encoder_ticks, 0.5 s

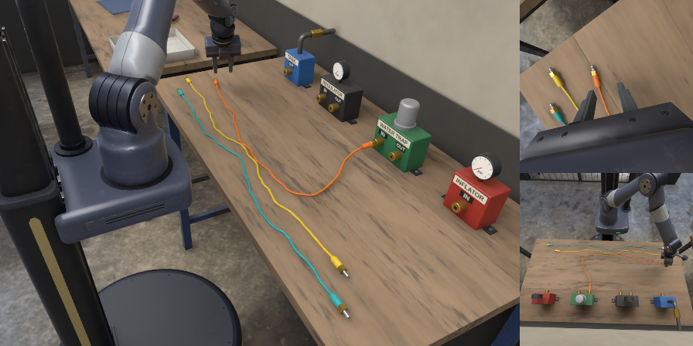R joints -44 49 76 16 37 -41, 454 430 72, 11 33 -94, 96 -28 1, 40. Torso joints 537. Base. Camera -48 -833 673, 36 70 -61, 90 -45 2
1549,2609,2915,2227,2474,1579,40,537,0,0,2048

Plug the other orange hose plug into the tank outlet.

1520,2665,2850,2248,2494,1517,40,537,0,0,2048
